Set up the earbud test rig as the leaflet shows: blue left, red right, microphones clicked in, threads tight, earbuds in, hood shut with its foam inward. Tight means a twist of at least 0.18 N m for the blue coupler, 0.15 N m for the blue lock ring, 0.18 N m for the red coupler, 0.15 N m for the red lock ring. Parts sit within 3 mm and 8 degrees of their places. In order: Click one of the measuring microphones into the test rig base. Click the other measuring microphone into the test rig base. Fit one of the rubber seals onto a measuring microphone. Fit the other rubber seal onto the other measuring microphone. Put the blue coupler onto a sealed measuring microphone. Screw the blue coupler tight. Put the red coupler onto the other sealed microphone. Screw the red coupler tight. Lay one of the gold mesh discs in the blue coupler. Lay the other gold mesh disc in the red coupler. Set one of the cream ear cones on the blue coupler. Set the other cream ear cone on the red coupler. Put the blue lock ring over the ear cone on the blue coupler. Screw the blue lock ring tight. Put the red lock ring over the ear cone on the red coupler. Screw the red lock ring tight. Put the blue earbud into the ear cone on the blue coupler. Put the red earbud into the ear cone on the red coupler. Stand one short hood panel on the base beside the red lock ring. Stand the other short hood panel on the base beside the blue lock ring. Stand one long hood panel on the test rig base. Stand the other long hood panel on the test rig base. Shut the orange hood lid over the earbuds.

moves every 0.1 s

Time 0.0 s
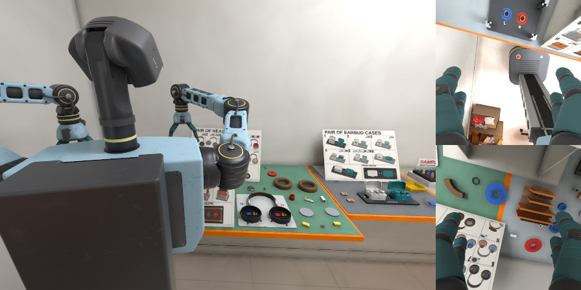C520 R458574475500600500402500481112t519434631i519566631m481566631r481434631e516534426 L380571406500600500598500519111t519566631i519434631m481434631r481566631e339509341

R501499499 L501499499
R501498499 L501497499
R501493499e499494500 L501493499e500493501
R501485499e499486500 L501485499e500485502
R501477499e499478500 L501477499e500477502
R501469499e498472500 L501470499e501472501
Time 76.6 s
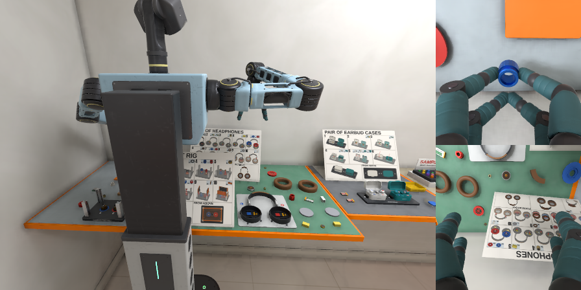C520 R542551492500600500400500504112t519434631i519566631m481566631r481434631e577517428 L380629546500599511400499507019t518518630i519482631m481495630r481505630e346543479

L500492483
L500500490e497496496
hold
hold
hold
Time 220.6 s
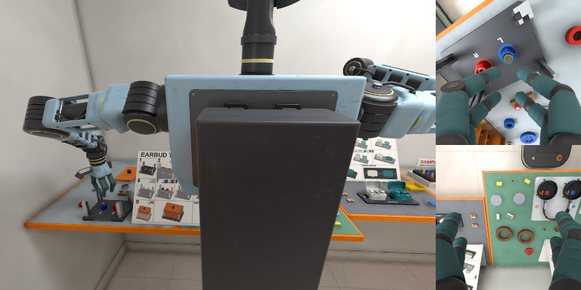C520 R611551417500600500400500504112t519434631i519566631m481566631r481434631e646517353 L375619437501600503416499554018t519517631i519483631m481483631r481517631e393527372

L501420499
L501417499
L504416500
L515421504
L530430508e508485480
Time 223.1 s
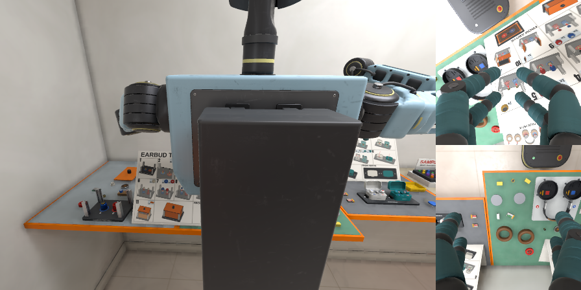C520 R611551418500600500400500504112t519434631i519566631m481566631r481434631e646517353 L504578423501600502416499554018t519517631i519483631m481483631r481517631e426538415

L581500523
L580500523
L577500522501500499500
L570503520
L552509515
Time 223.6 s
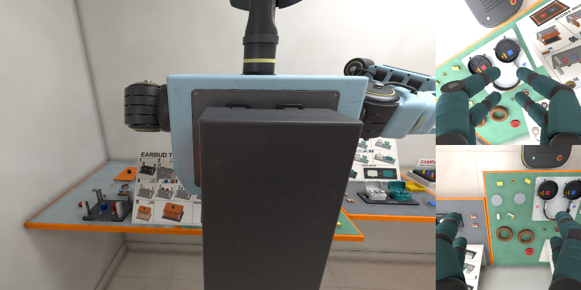C520 R612551417500600500400500504112t519434631i519566631m481566631r481434631e646517353 L535578420500600502416499554018t519517631i519483631m481483631r481517631e458538424

L531516508
L513515503
L503510501
hold
hold
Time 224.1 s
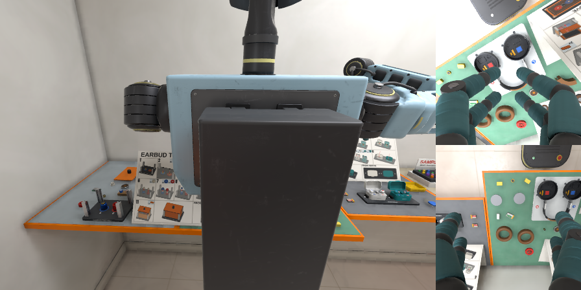C520 R611551417500600500400500504112t519434631i519566631m481566631r481434631e646517353 L541583419501600503416500554018t519517631i519483631m481483631r481517631e465539424

hold
hold
hold
hold
L498500498
L498500498
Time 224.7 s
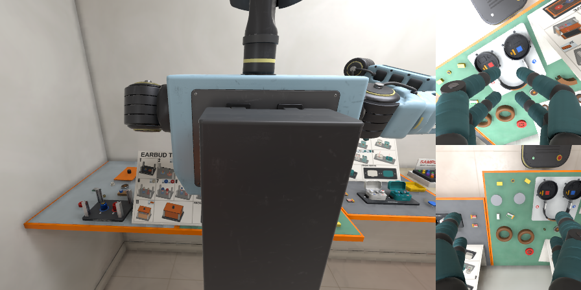C520 R612551417500600500400500505112t519434631i519566631m481566631r481434631e646517353 L541583419501600503416500554018t519517631i519483631m481483631r481517631e465539424

L498500498
hold
hold
L499499498 B500499499
B502494491
B504483476
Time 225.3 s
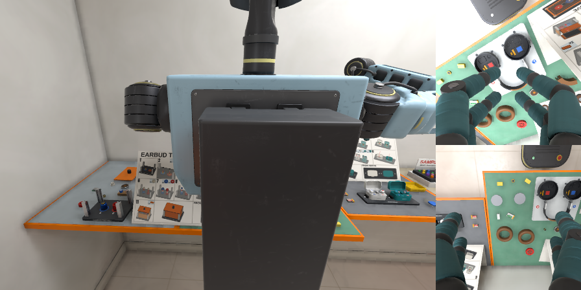C520 R612551417500600500400500505112t519434631i519566631m481566631r481434631e647517352 L542583419502600503417500555018t519517631i519483631m481483631r481517631e466540424

B506471459
B507460445
B509453435
B509449429
B509449429
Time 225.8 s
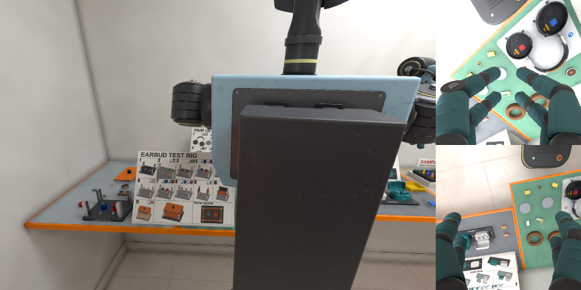C520 R647552399500600500403500525112t519434631i519566631m481566631r481434631e668517328 L578583415502600502429500570018t519517631i519483631m481483631r481517631e504539435

B508453434
B508460444
B506470457
B504481474
hold
